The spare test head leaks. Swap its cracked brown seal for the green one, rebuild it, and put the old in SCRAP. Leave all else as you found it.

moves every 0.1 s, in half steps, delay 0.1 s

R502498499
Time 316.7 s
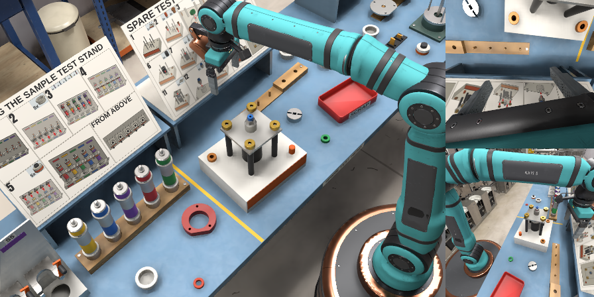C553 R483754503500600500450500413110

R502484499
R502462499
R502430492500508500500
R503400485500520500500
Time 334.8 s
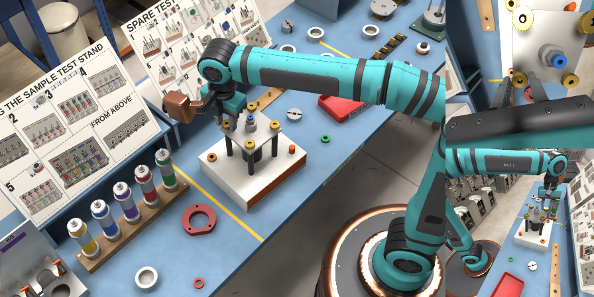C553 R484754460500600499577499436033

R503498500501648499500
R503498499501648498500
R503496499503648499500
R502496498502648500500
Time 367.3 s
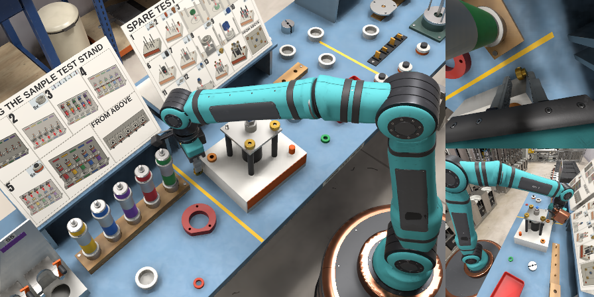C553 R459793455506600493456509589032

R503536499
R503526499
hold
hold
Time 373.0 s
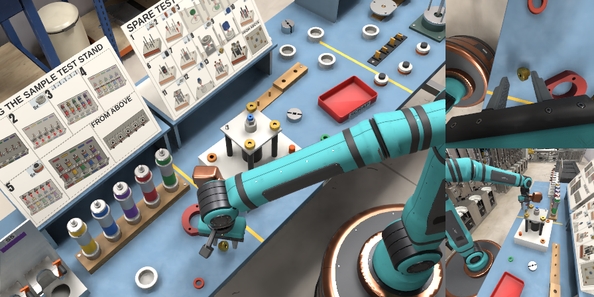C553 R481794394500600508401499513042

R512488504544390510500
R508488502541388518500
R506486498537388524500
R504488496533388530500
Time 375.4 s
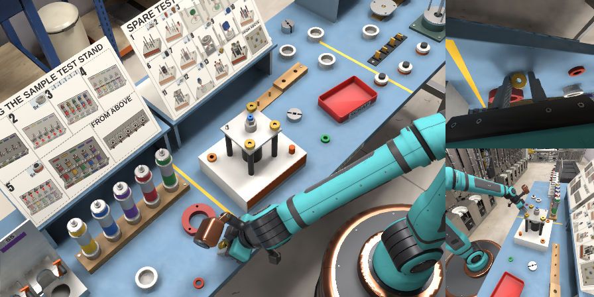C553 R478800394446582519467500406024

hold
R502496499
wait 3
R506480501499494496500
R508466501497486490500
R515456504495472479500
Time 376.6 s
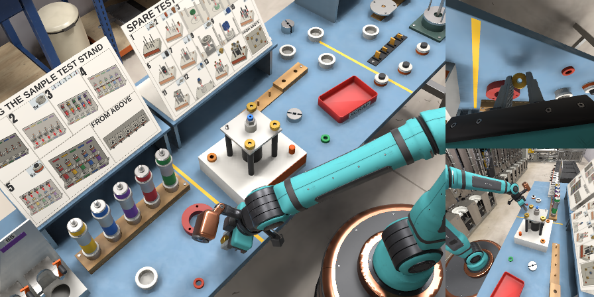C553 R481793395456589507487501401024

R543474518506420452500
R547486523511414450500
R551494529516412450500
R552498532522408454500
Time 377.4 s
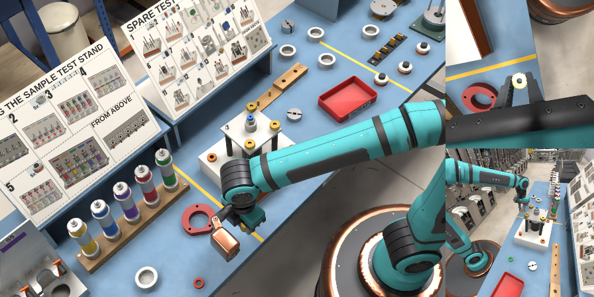C553 R495789403503600506573501431024

R539510545548408477500
R531522539543418484500
R518538527533438490500
R510540515522460495500
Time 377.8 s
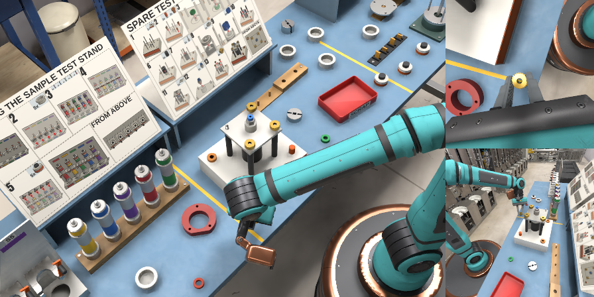C553 R501791410507594533597501476024

R504528507
hold
hold
hold
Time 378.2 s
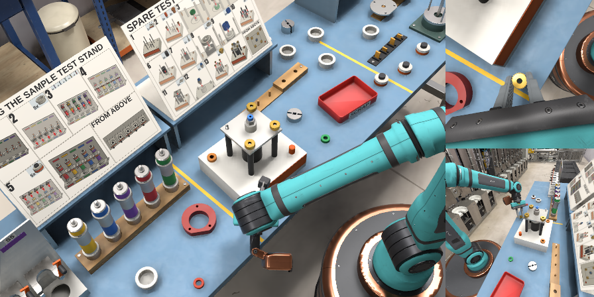C553 R502796412503591542600500493024

hold
R502506501
R502514501
R502520501
R503520499
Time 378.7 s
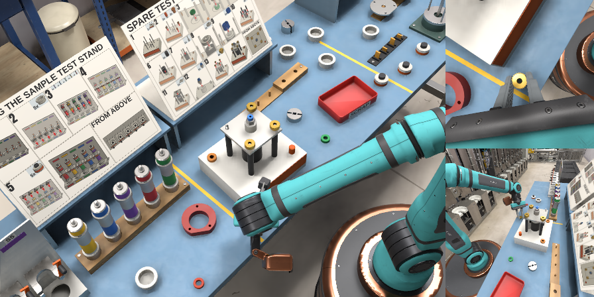C553 R502798412503590542600500493024

hold
hold
R502500501
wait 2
R502500501500500500515
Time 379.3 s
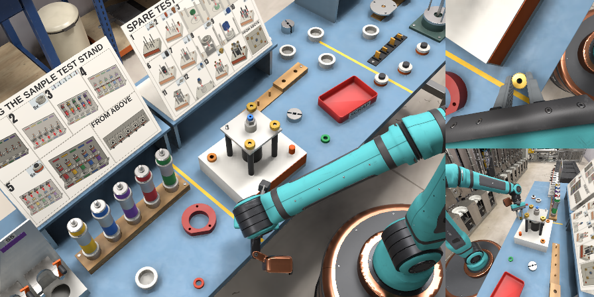C553 R502800412503591542600500493024

R502500501500500500514
hold
hold
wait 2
R503478497500512500500
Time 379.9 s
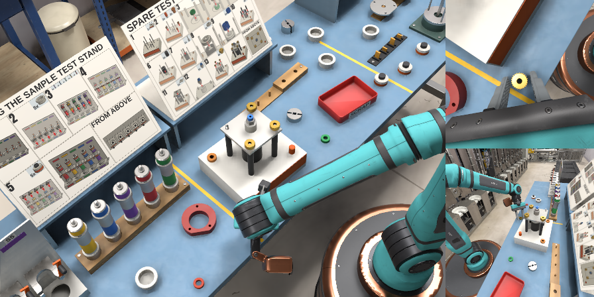C553 R502800412503590542600500493038

R504454493497530501500
R507418492493566502500
R510392494491598504500
R510374500489624506500
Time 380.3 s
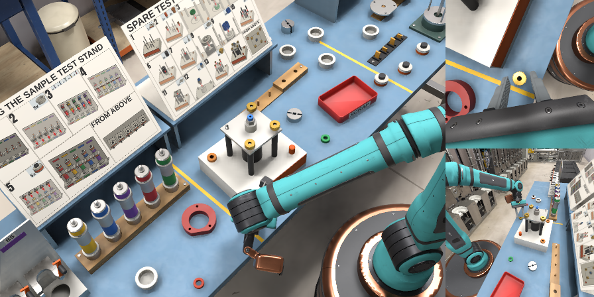C553 R503793411511591539596500472038

R512370507489636507500
R510372517491642511500
R506378530493644512500
R503388545495644513500
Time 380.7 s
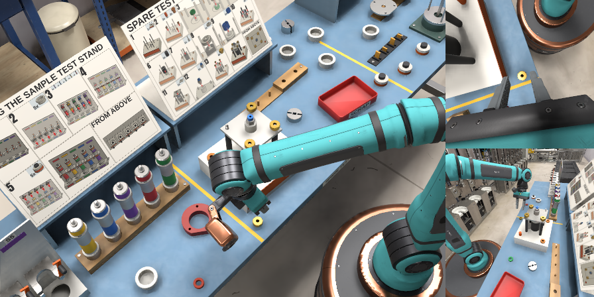C553 R504773412528594518552501414038

R501396560498644514500
R499406578500644514500
R497414590503644514500
R497424606508644512500
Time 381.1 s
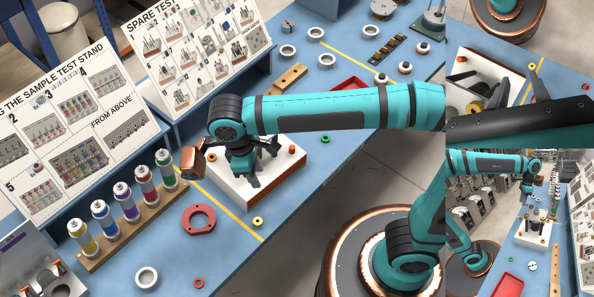C553 R504756422525597493474500404038

R494430618510642511500
R493434628513642509500
R494436633515642507500
R495436635517644504500
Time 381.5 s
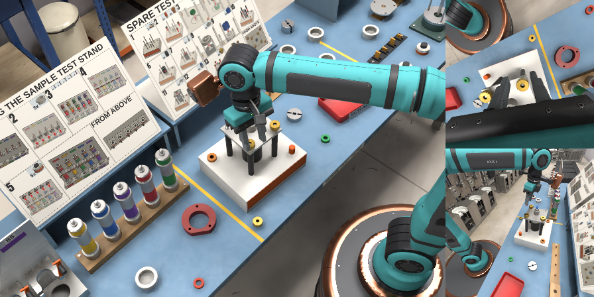C553 R502745441509598483412500452038

R495440634518644501500
R497450628517642497500
R498468618516642495500
R502500598514642491500
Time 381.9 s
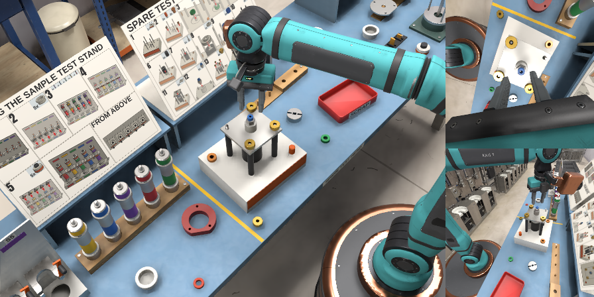C553 R501736462497599489405500530038

R502530575513638490500
R503552549512620489500
R503558526509596491500
R502542512505560493500
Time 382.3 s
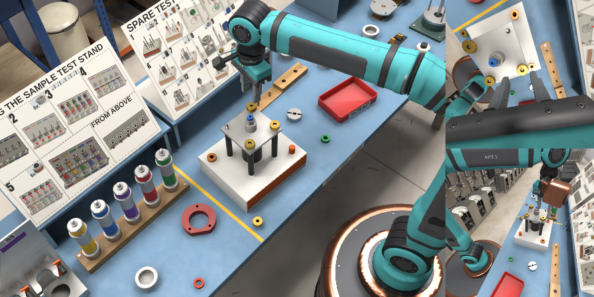C553 R501741474498600498450501587038

R503524503503530497500
hold
hold
hold
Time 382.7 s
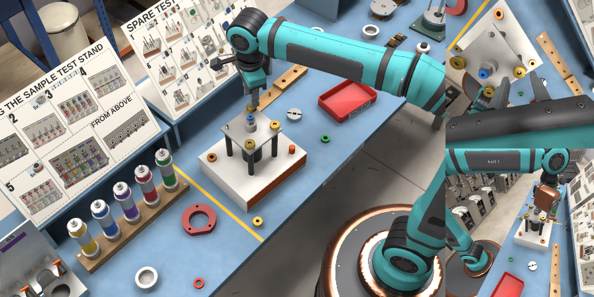C553 R501745475500600500468500595038

hold
R503510499
R501522498
R501534498
R501538498
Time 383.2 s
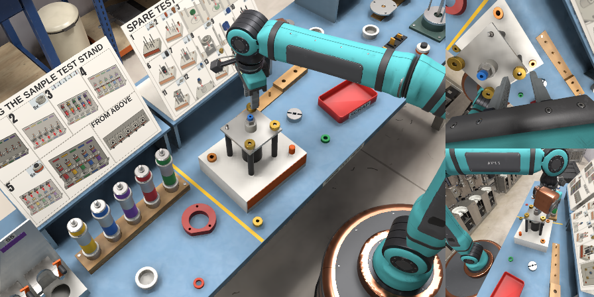C553 R501747475500600500468500595038

R503536499
R503530499
R503518499
hold
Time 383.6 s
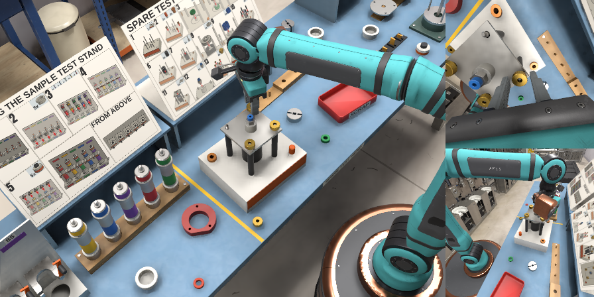C553 R501753474500600500468500595038

hold
R503498499500500500462
hold
hold
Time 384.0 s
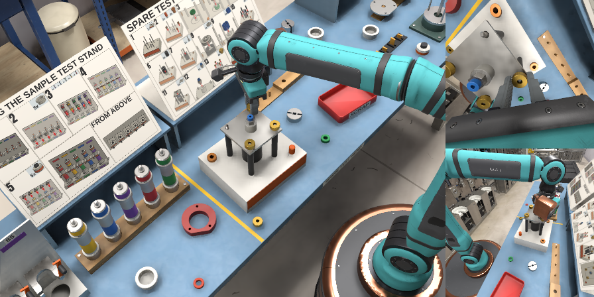C553 R501754474500600500468500595024

hold
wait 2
R503498499500456500500
R503498499500412500500
R503498499500374500500
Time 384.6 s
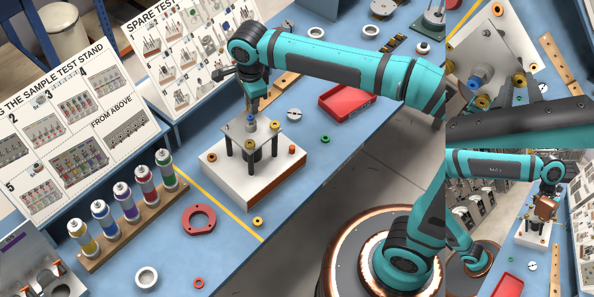C553 R501754474500600500459500591024

R503498499500362500500
R501498498500358500500
R502498499500356500500
R502498499500356500500
